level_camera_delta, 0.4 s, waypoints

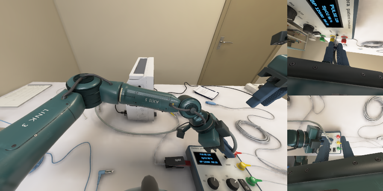R 314 165 212, -3 98 18, 99 0 14, 30. L 276 332 163, 69 65 -33, 44 -1 90, 11. Base. Camera 423, 0 57 82, 100 0 0

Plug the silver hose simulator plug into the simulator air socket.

R500500500 L500506500500500500490
